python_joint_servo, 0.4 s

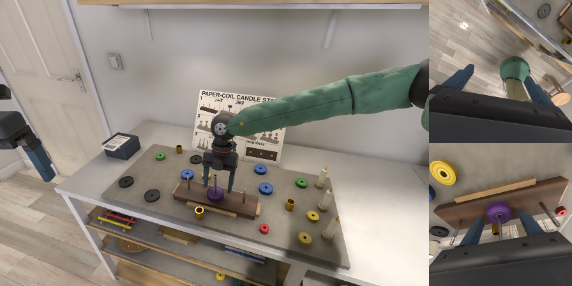R joints 105 31 -117 110 -64 68 -94, 645 -30 80, -30 11 -95, -34 -94 0, 75. L joints 124 81 -98 140 -67 102 -119, 447 364 326, 0 0 -100, 0 -100 0, 110. Torso joints 607. Camera 150 0 586, 83 -3 -55, -4 -100 0
right.servo_j([1.835, 0.542, -2.043, 1.914, -1.110, 1.180, -1.637])
right.gripper.move(0.075)
left.servo_j([2.166, 1.413, -1.713, 2.447, -1.170, 1.777, -2.072])
left.gripper.move(0.110)
torso.move(0.607)

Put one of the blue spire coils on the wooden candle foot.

right.servo_j([1.883, 0.617, -2.094, 1.890, -1.228, 1.191, -1.690])
right.gripper.move(0.070)
left.servo_j([2.167, 1.411, -1.712, 2.445, -1.168, 1.778, -2.072])
torso.move(0.606)
